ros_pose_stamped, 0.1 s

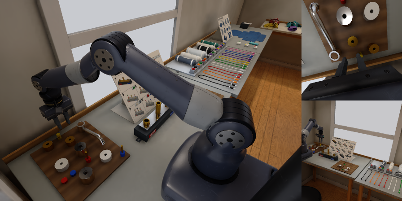R 669 183 106, 0 -1 -100, 0 100 -1, 30. Base. Camera 56 388 655, 45 -65 -61, -81 -59 3
pose: {position: {x: 0.6689, y: 0.1830, z: 0.1063}, orientation: {x: -0.002, y: -1.000, z: 0.003, w: 0.002}}
gripper: {position: 0.0299}
base: {forward: 0.0000, left: 0.0000, turn_left: 0.000}

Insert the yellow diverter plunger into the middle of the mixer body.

pose: {position: {x: 0.6914, y: 0.2079, z: 0.0852}, orientation: {x: -0.002, y: -1.000, z: 0.001, w: -0.001}}
